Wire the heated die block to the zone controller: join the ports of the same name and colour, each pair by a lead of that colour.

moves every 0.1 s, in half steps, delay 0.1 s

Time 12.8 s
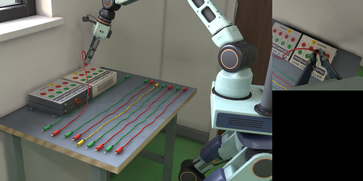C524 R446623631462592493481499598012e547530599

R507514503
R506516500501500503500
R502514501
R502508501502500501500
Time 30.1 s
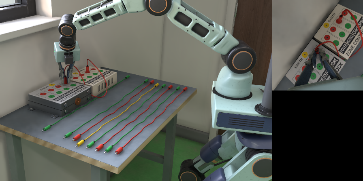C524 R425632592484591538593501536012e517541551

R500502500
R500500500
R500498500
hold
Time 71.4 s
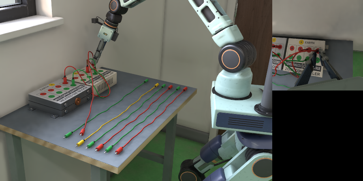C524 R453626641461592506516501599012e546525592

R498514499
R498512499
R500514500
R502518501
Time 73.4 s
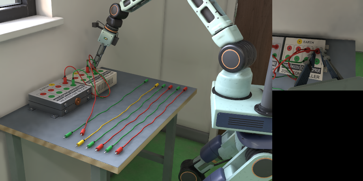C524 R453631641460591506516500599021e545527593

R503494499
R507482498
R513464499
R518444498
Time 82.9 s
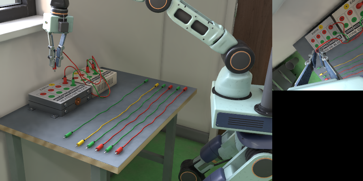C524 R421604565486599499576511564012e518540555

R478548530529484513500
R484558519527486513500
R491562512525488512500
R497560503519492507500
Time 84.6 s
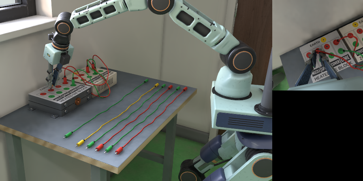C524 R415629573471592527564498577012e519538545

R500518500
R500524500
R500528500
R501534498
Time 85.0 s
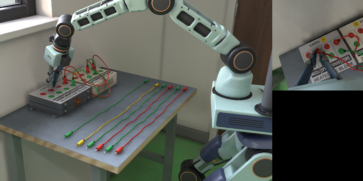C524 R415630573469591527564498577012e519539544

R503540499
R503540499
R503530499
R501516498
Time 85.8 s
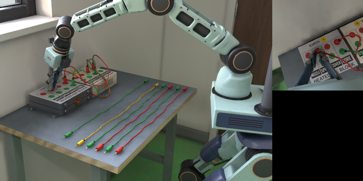C524 R415632573470592527564498577012e518539545

R500500500500500500510
R500500500500500500508
hold
hold
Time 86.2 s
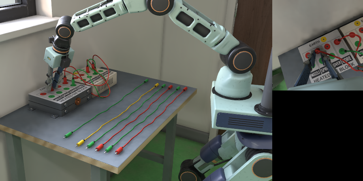C524 R415632573470592527564498577021e518539545

R503494499
R506482496
R510462491
R514442486
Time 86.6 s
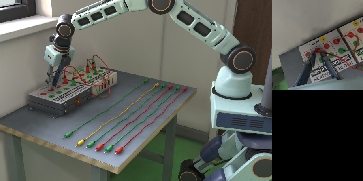C524 R416629572470592527564498577021e519538545

R517430483
R517428483
R516438487
R511454489
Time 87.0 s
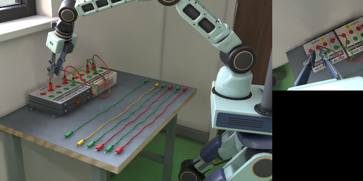C524 R420614569470591527564498577021e525531543

R505476493
hold
hold
hold
R504500495494502498500
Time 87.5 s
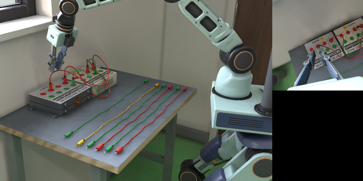C524 R421609568470592527564498577021e527528543

R508498486488506498500
R512498475482512497500
R516498465476516495500
R520498460472518495500
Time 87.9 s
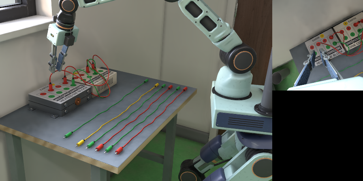C524 R422609565473594521568503574021e527528544

R520496459470520495500
R521496457468520494500
R520498459468518494500
R520498459468518494500
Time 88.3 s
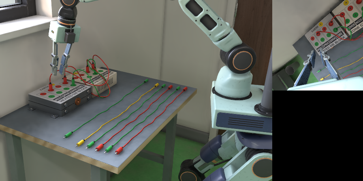C524 R427609556478598503578515561021e528527547

R520498459468520494500
R520500459468520494500
R522500459468520494500
R520502459470518495500
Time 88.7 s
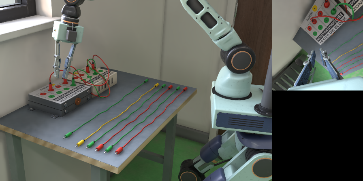C524 R431608547481597483587525544021e530525551

R520504460470520495500
R519508462468520494500
R520512465468518494509
R520518465468518494500
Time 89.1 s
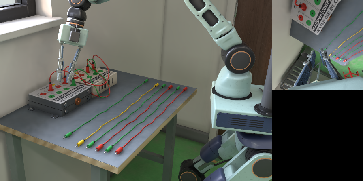C524 R436609538481591464593529524021e533522555

R519522467470520495500
R519526469470520495500
R515528472468518494500
R514534475468520494500
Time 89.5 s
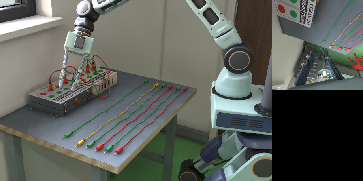C524 R441615529477580444596528501030e535522561

R513538477470520495500
R514540480469518497500
R511542483469518497500
R510546487468520494500
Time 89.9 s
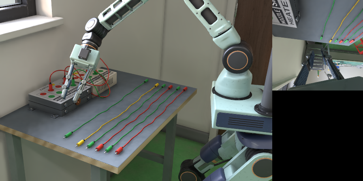C524 R443622525472568432596523483030e534524567

R509546488470520495500
R511548489470520495500
R508546490470518495500
R507546492470518495500
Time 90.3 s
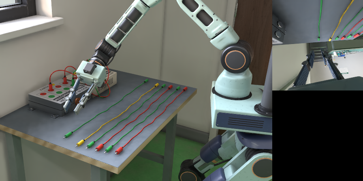C524 R445632522463552423593513464030e530531577

R507542494474516494500
R507532494482512497500
R505522493488508498500
R504514495
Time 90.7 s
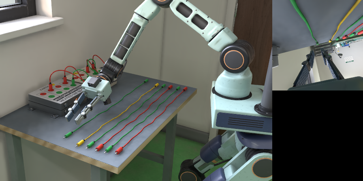C524 R447641520455538419588502452030e525542586

R501508496
R501504498500500500500
hold
hold
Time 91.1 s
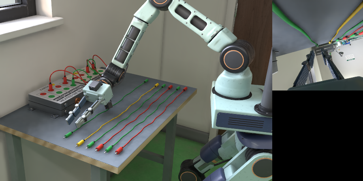C524 R447644519454536419587500451030e524544587

hold
R496500494500500500487
R492504486
R490512477
R487520472499498502500
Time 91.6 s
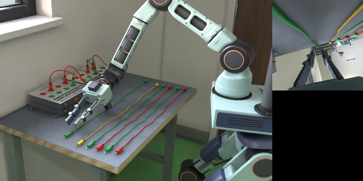C524 R446644518454536419587499451023e524545586

R490524477
R492524486
R498518493
R499512497
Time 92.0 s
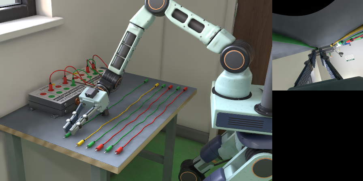C524 R444649513455535418588500452017e520550585

hold
hold
R500502500503500499483
hold
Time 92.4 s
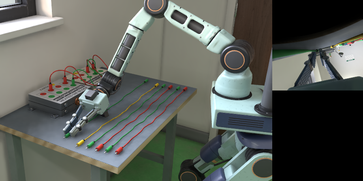C524 R444650513455535418588500452016e520551585

R500502500500500500500
hold
hold
hold
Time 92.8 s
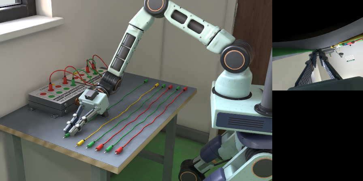C524 R444650513455535418588500452010e520551585

hold
hold
R501490503504498500500
R503472508509496499500
R503448514516494498500
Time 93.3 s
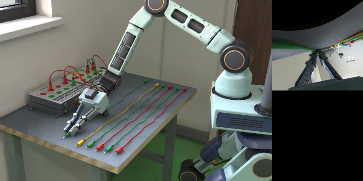C524 R444649513456537419588501452010e520550585

R502434518525490497500
R500428522531486497500
R496426526533484498500
R493428529533484498500
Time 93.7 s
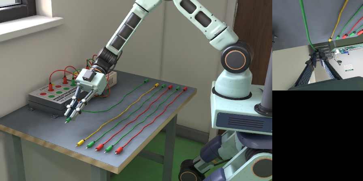C524 R445634518462553424591508460010e528533576

R488430530535484499500
R486434531536486497500
R484436537536486497500
R482442540534486496500
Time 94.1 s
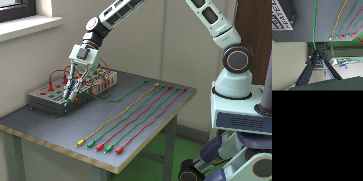C524 R442619525471573437595515474010e535522564

R481446544533486498500
R479454548535484499500
R479460550536484497500
R477470549534486496500
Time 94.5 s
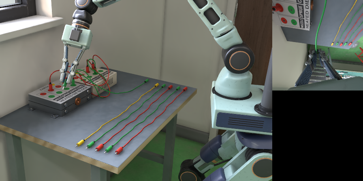C524 R438607536479587456598518489010e536520557

R477476553535486499500
R479484554535486499500
R478490556535486499500
R476496555535484499500
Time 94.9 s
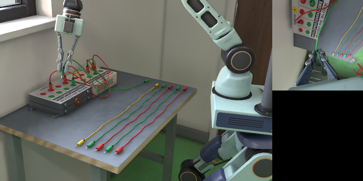C524 R433602547484596478598517505010e531524553

R477500553536484497500
R480508552536486497500
R480518550535486499500
R481530544535486499500
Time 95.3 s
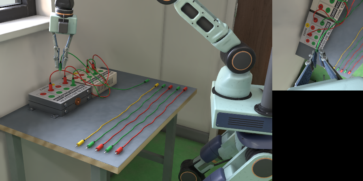C524 R428603559488599503597511520010e524531549

R483544534535486499500
R487558523533486498500
R492562514530488499500
R496560505522492500500
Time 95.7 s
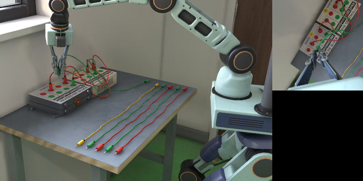C524 R425613566488596526595503532010e520537543

R498556499513494499500
R498540499
R499526502
R500514500
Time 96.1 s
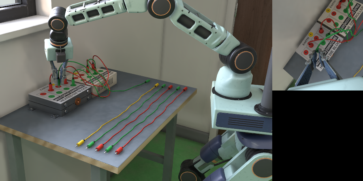C524 R424623566487593534594500535010e518540538

R500508500
hold
hold
hold
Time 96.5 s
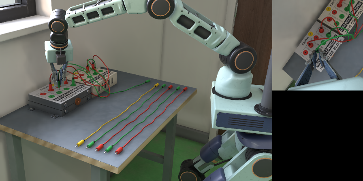C524 R424625567487593534594500535010e518541538

hold
hold
hold
hold
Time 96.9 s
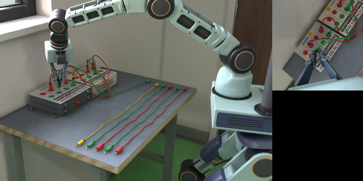C524 R424625566487593534594500535010e518541538

hold
R500506500504500501500
R497512501
R498514499504500501500
R500514500
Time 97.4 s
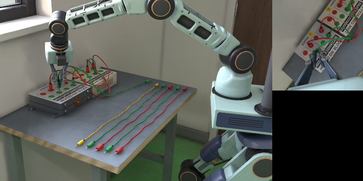C524 R424626567487593535594500535010e518541537

R500516500
R499520502
R500524500
R501526498
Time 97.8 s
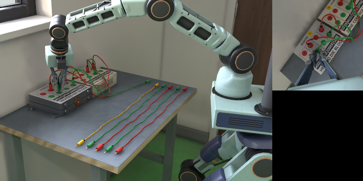C524 R424629567486592536594500535010e517542536

R501528498
R501534498
R501532498496500499500
R501526498
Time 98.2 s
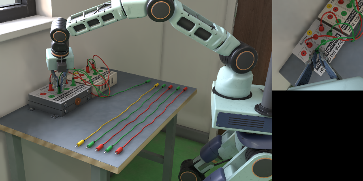C524 R424631567485592537594501535010e517542536

R501512498
R500500500
R500496500
hold
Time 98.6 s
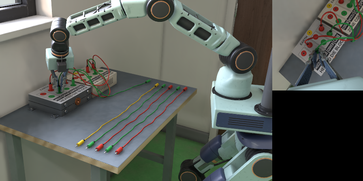C524 R424631567486592536594500535010e517542537

hold
R500496500500500500510
R500496500500500500509
hold
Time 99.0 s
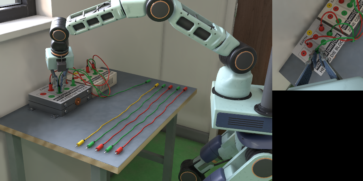C524 R424631567486592536594501535012e517542537

hold
R501494498
R502482494
R504464489
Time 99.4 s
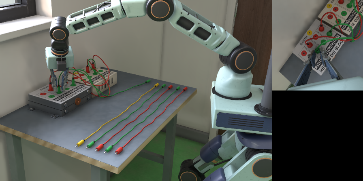C524 R424630566486592535594501535019e518541536

R507444483
R507430477
R509426476
R507440481
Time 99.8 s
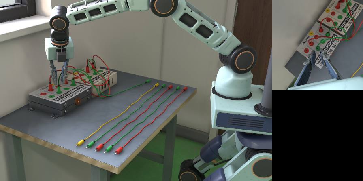C524 R425619563486592535594501535019e521537536

R504458489
R502476494
hold
hold
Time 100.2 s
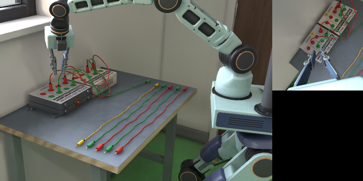C524 R426609560486592536594501535019e523534535

R500502500
hold
R505500504501498498500
R512500509498494493500
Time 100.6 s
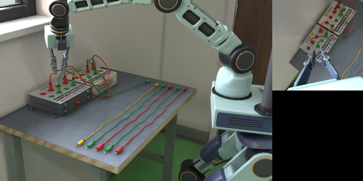C524 R426609560486592536594500535019e523535535

R524498520496490488500
R537498532496484481500
R548498538497478475500
R552500542496476473500
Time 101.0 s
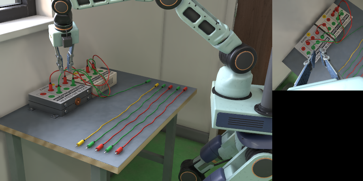C524 R433609565493594533589491545019e524532538

R554500542494476472500
R554498542496476473500
R554498544496476471500
R554500544496476471500
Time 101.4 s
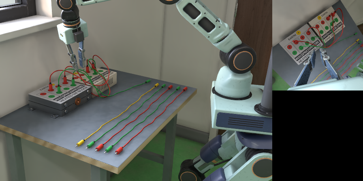C524 R444608575507595530575475561019e526530544

R552500544496476471500
R552498544496476471500
R552498544496478473500
R552500544494478472500
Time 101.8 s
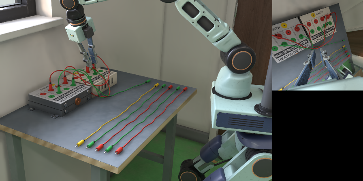C524 R456608585522593530556463574019e526529550

R554500544494476470500
R552500544496476471500
R551498541496476473500
R552498544496476471500
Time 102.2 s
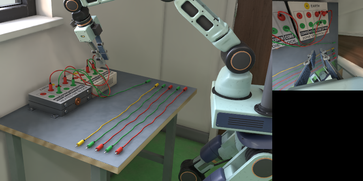C524 R467608594536588532533456584019e526529554

R552500544496476471500
R551502541496476473500
R551500541496476473510
R552500544496476471500
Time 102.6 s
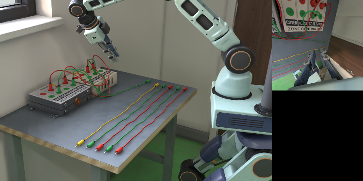C524 R479608604548580537507455589019e527529556

R550504543496476471500
R551508541496476473500
R551514541496476473500
R549520540496476473500
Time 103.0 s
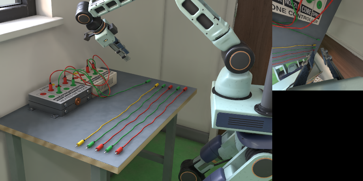C524 R490609613557570544481459589029e528528558

R545528539496476471500
R540534535497476473500
R538542530496476473500
R535548526496476473500
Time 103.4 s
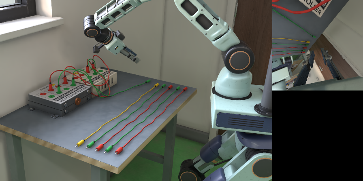C524 R500616621561558553457468584029e527529559

R527554523496476473500
R524558520496476473500
R521560519496476473500
R518562515496476473500
